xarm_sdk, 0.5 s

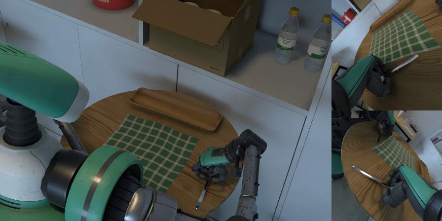R 465 -304 787, 2 0 -100, -8 100 0, 10, tips 18 29 106, 18 64 107, 6 43 74, -10 40 66, -21 40 59. L 303 -48 781, 1 -1 -100, -95 -30 -1, 9, tips 18 -29 106, 18 -64 107, 6 -43 73, -10 -40 65, -21 -39 59. Base. Camera -417 -536 1862, 69 30 -66, 43 -90 3
right.set_servo_cartesian([465.4, -303.7, 786.6, 179.9, 0.9, -175.3])
right.set_gripper_position(85)
right.move_thumb(17.5, 29.2, 105.9)
right.move_index(17.9, 64.2, 107.0)
right.move_middle(6.3, 43.4, 73.7)
right.move_ring(-9.8, 39.8, 65.5)
right.move_little(-21.1, 39.5, 59.1)
left.set_servo_cartesian([302.8, -47.6, 781.1, -179.7, -0.5, -72.3])
left.set_gripper_position(81)
left.move_thumb(17.6, -29.5, 105.5)
left.move_index(17.9, -63.8, 107.0)
left.move_middle(6.3, -43.5, 73.4)
left.move_ring(-9.8, -39.8, 65.3)
left.move_little(-21.5, -39.3, 59.1)
base.move(0.0, 0.0, 0.0)

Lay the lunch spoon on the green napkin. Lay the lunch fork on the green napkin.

right.set_servo_cartesian([465.3, -303.6, 786.6, 179.9, 0.8, -175.3])
right.set_gripper_position(31)
right.move_thumb(17.5, 33.4, 106.4)
right.move_index(18.6, 59.4, 107.7)
right.move_middle(6.3, 43.5, 74.2)
right.move_ring(-9.9, 39.9, 65.9)
right.move_little(-21.3, 39.1, 59.3)
left.set_servo_cartesian([302.9, -47.8, 781.2, -179.7, -0.5, -72.3])
left.set_gripper_position(36)
left.move_thumb(17.2, -32.6, 106.3)
left.move_index(18.5, -59.3, 108.0)
left.move_middle(6.3, -43.5, 73.9)
left.move_ring(-9.9, -39.9, 65.4)
left.move_little(-21.3, -39.3, 59.1)
base.move(0.0, 0.1, 0.0)
